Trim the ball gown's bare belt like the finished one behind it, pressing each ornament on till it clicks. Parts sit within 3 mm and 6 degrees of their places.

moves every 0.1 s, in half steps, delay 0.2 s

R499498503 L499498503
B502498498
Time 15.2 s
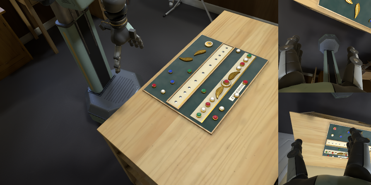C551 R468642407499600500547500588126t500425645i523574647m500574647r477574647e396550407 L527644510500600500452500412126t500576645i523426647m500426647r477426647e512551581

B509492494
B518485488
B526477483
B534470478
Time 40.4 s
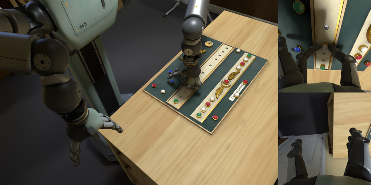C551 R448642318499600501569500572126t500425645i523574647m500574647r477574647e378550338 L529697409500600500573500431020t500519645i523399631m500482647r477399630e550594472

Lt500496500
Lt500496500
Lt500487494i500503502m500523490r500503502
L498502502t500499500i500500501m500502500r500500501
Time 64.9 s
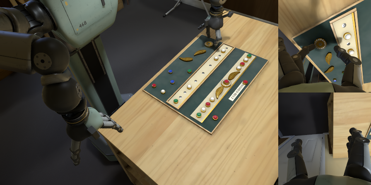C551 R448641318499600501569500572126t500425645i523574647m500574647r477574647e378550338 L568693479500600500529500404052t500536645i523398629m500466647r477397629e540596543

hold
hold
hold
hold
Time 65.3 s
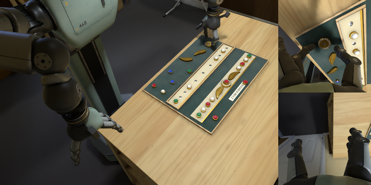C551 R448642318499600501569500572126t500425645i523574647m500574647r477574647e379550338 L566694481500600500529500404052t500536645i523398629m500466647r477397629e539596544

hold
L498516500
L498530500t500498500m500502500
L498530502t500495500m500506500
L498522500
L496512501t500495500m500506500
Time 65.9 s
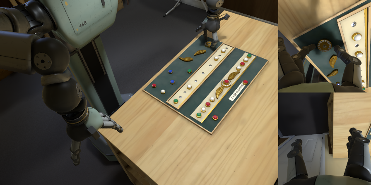C551 R448642318499600501569500572126t500425645i523574647m500574647r477574647e379550338 L567699481500600500529500404049t500535645i523398629m500468647r477397629e540597542

Lt500494500
hold
L498506500t500494500m500506500
Lt500494500
Lt500494500
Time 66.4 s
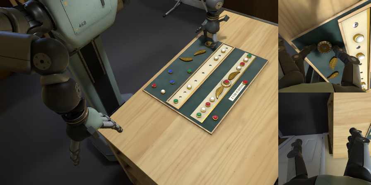C551 R448642318499600501569500572126t500425645i523574647m500574647r477574647e379550337 L567700481501600500529500404044t500530645i523398629m500469647r477397629e540597542

L496506503t500498499m500503499
Lt500498499i500502502r500502502
Li500503503r500504503
Li500503503
Li500503503
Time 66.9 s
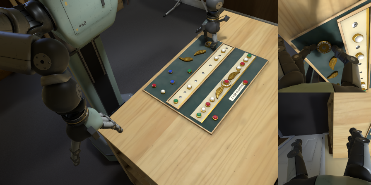C551 R448642318499600501569500572126t500425645i523574647m500574647r477574647e379550337 L567700481501600500529500404042t500529645i523398630m500470646r477398630e540597542

Li500503502r500501501
L496504503
L496500503i500500499r500501501
L496492503i500499500
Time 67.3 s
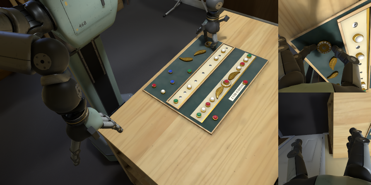C551 R448642318499600501569500572126t500425645i523574647m500574647r477574647e379550337 L567700481501600500529500404042t500529645i523402633m500470646r477401632e540597542

L496480503
L497468496500502500500i500501501m500503500
Re502500500 L492460481500506500500e508484488
L484460463500510500500
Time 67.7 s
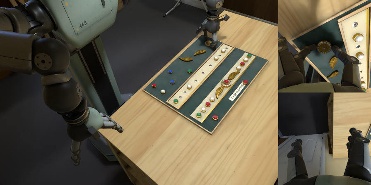C551 R448642318499600501569500572126t500425645i523574647m500574647r477574647e379550338 L566697481500600500528500404041t500529645i523401633m500470646r477402633e539597543

L479472437500514500500
L473490420502520502500
L471498412500522500500
L469500412500522500500
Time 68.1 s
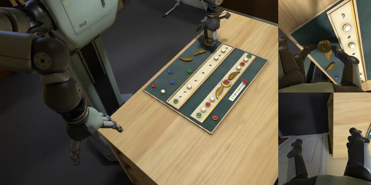C551 R448641318499600500569500572126t500425645i523574647m500574647r477574647e379550338 L563691471500600500520500402041t500529645i523403634m500470647r477402633e545593534

L467498413500522500500e530484412
L469498412498522500500e525484413
L469498412498520500500
L472498414500520500500
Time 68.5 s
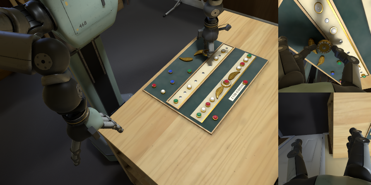C551 R448641318499600501569500572126t500425645i523574647m500574647r477574647e379549337 L558691454500600501505501400041t500529645i523403634m500470647r477402633e550591521

L476502427500518500500
L478508445498514500500
L486506464498510500500
L492502481
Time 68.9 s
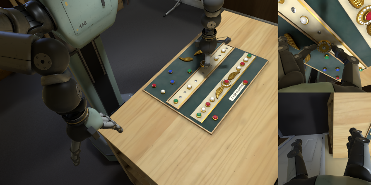C551 R448642318499600501569500572126t500425645i523574647m500574647r477574647e378550338 L551692434500600501489501401041t500529645i523403634m500470647r477402633e553590500

L496500493500502498500
hold
L498498502
hold
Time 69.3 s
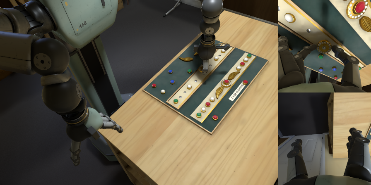C551 R448642318499600501569500572126t500425645i523574647m500574647r477574647e378550338 L550693430500600500485500401041t500529645i523403634m500470647r477402633e553590496

hold
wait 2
L498514500
L498528500
L498526502
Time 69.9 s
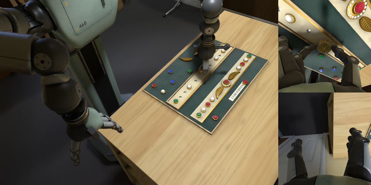C551 R448642318499600501569500572126t500425645i523574647m500574647r477574647e378550338 L550694430500600500485500401041t500529645i523403634m500470647r477402633e553591496

L498516502
L498510502
hold
hold
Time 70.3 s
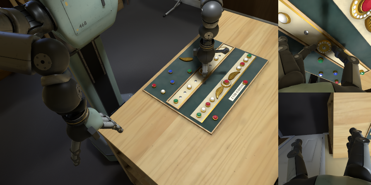C551 R448642318499600501569500572126t500425645i523574647m500574647r477574647e378550338 L550699430500600500485500401041t500529645i523403634m500470647r477402633e553593496

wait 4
Lt500499500m500502500
L498498500t500499500m500501500
Lt500501500m500499500
Lt500501500m500499500
Lt500502500m500498500
L498496502t500498500i500494495m500503500r500495496
L498484502t500495500m500506500
L500474502
L498480502t500495500m500506500
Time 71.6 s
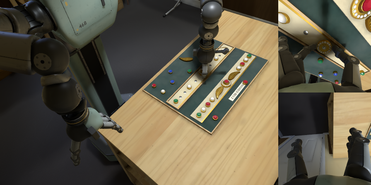C551 R448642318499600501569500572126t500425645i523574647m500574647r477574647e378550338 L549698430500600500485500401042t500530645i523400632m500470647r477400631e553593496

L497492507t500495500m500506500
Lt500495500m500506500
L498500502t500495500m500506500
Lt500495500m500506500
